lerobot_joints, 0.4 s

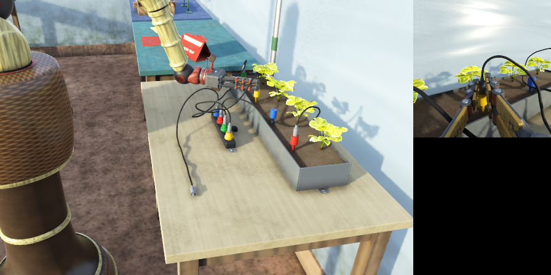R joints 4 64 27 68 -133 74 -16, 829 -245 144, 66 -75 -2, -75 -66 1, 12. Torso joints 360. Base. Camera -43 -1260 670, 47 72 -50, 84 -54 2
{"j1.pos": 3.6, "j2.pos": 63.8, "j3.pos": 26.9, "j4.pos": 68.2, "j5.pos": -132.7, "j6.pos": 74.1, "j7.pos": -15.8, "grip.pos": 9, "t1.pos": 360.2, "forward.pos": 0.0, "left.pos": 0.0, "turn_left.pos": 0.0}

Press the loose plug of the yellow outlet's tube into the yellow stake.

{"j1.pos": 3.6, "j2.pos": 63.5, "j3.pos": 27.1, "j4.pos": 68.5, "j5.pos": -133.0, "j6.pos": 74.4, "j7.pos": -15.0, "grip.pos": 19, "t1.pos": 360.7, "forward.pos": 0.1, "left.pos": 0.0, "turn_left.pos": 0.0}
